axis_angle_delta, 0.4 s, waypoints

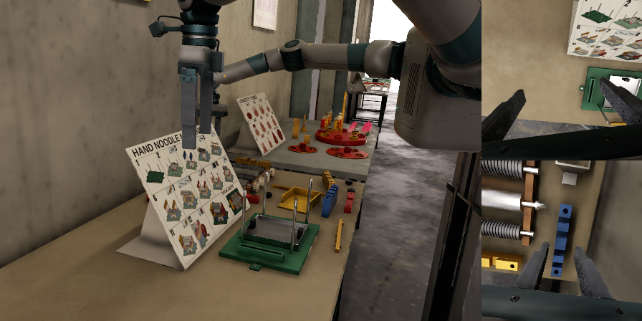R 741 -500 109, 0 0 -100, 97 -25 0, 44. L 604 328 322, 0 0 -100, 0 -100 0, 128. Base. Camera 436 1061 483, 11 -96 -27, -99 -12 5

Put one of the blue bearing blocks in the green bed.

right position: -0.3 0.1 -6.4
left position: 0.0 0.0 0.0
base: 0.0 0.0 0.0
